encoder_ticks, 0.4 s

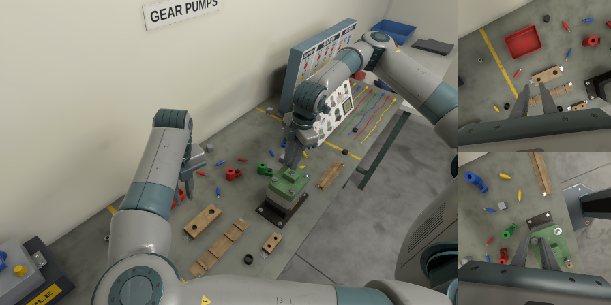R joints 101 30 -98 120 -83 83 28, 496 -88 154, 0 0 -100, -87 49 0, 27. L joints 95 43 -90 95 94 -93 38, 640 258 171, 0 -1 -100, -26 -97 1, 27. Torso joints 716. Base. Camera 271 525 777, 45 -56 -69, -76 -65 4
3201,2384,928,3409,1104,2989,2371,27,3133,2536,1021,3133,3121,995,2475,27,716,0,0,2048

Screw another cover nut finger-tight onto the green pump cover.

3176,2385,958,3408,1094,3017,1713,27,3132,2536,1021,3134,3120,996,2475,27,717,0,0,2048
